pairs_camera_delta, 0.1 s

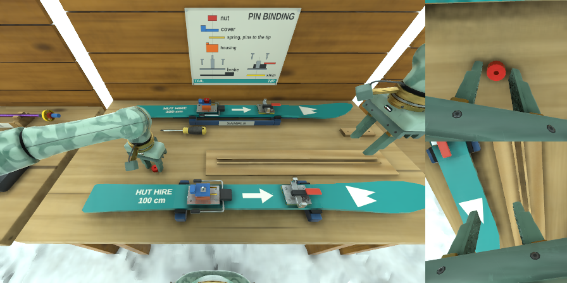R 388 2 412, 0 66 75, 1 -75 66, 46. L -207 89 569, -1 66 75, -96 -21 18, 38. Base. Head 0 49. Camera 507, 0 -66 -75

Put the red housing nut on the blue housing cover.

R: position x=+0 y=+0 z=+0 | L: position x=+0 y=+0 z=+0 rotation rx=+0.3 ry=+0.0 rz=+0.0 | base forward=+0 left=+0 turn_left=+0.0
